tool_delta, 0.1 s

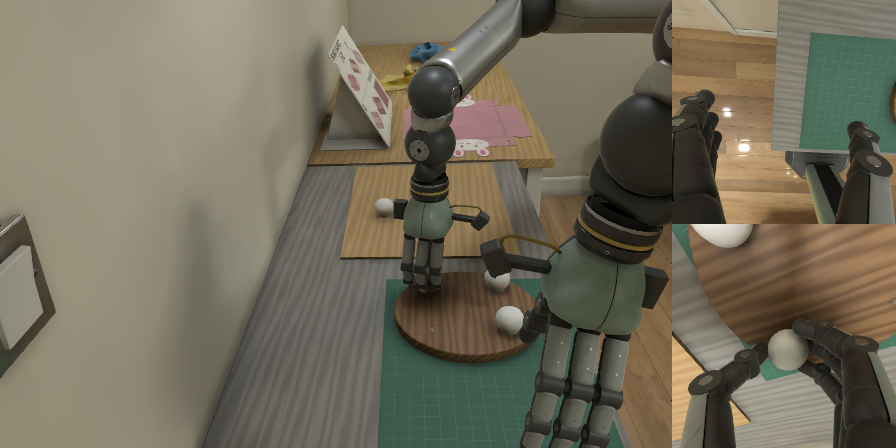R 117 569 910, -1 100 0, -37 -1 -93, 35, tips 0 -23 144, 23 17 145, 0 30 147, -23 20 145. L 160 396 442, -26 97 4, 11 -1 99, 126, tips 0 76 145, 23 -74 147, 0 -74 147, -23 -74 147. Base. Camera 617, -3 45 89, 100 7 0

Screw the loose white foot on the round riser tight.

R502501501500500557485t500510497i500500500m500485497r500497499 L500500500500500500500 B500500500
